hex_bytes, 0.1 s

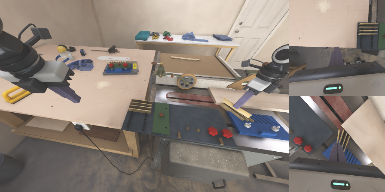R 477 377 320, -1 100 -1, 87 1 49, 3. L -260 262 256, 0 95 31, 100 0 0, 0. Base. Head 0 44. Camera 1376, 0 69 72, 100 0 0

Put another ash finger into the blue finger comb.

77E91C7FE8037FC886FF1800800800800800800FF3800800800800800
